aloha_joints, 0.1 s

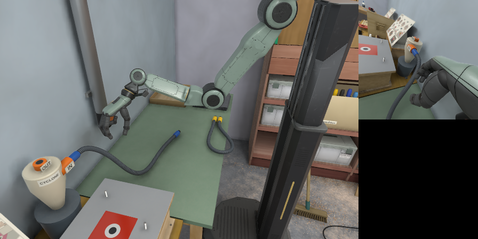R joints -10 26 85 33 -79 -27, 678 243 282, -7 24 -97, 72 68 12, 46, tips 19 23 148, 31 89 150, 8 89 150, -13 48 79. Torso joints 831. Base. Camera 237 980 838, 19 -84 -52, -98 -21 -1
[-0.167, 0.458, 1.480, 0.574, -1.375, -0.473, 0.40, 0.019, 0.023, 0.148, 0.031, 0.089, 0.150, 0.008, 0.089, 0.150, -0.013, 0.048, 0.079, 0.831, 0.000, 0.000, 0.000]

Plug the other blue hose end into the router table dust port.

[-0.083, 0.493, 1.375, 0.670, -1.524, -0.759, 0.40, 0.019, 0.023, 0.148, 0.031, 0.089, 0.150, 0.008, 0.090, 0.150, -0.013, 0.048, 0.080, 0.831, 0.000, 0.000, 0.000]
